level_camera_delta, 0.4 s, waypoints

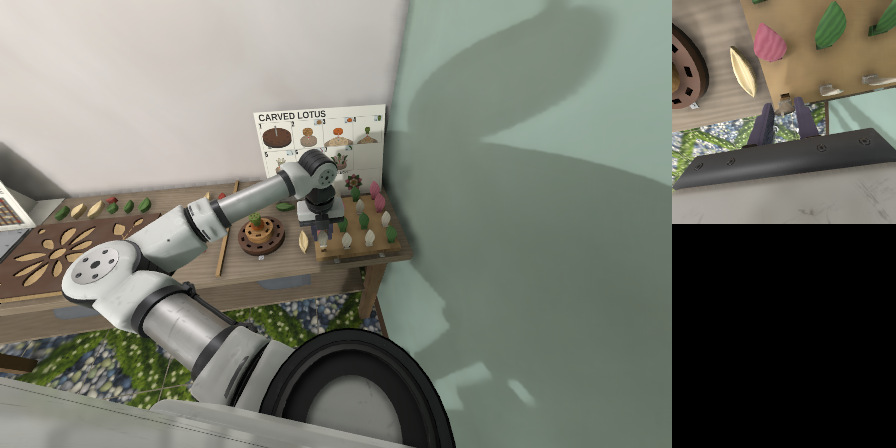R -38 501 389, 0 100 0, 99 0 15, 29. Base. Camera 1385, 0 76 65, 100 0 0

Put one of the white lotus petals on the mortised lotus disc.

R449451528496500500499 B500500500
